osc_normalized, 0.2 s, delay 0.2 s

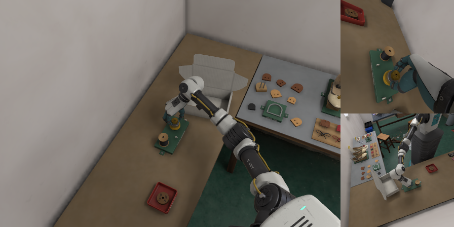R 463 -593 892, 1 1 -100, 76 65 1, 38, tips 15 20 124, 24 73 125, 6 73 126, -10 41 66, -22 39 59. Base. Camera 204 145 2051, 21 -54 -82, -95 -30 -4

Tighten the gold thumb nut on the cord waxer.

[-0.003, -0.006, 0.003, -0.008, 0.011, -0.081, 0.75, 0.000, -0.015, 0.000, 0.000, 0.012, 0.001, -0.001, -0.019, 0.000, 0.000, 0.000, 0.000, 0.000, 0.000, 0.000, 0.000, 0.000, 0.000]
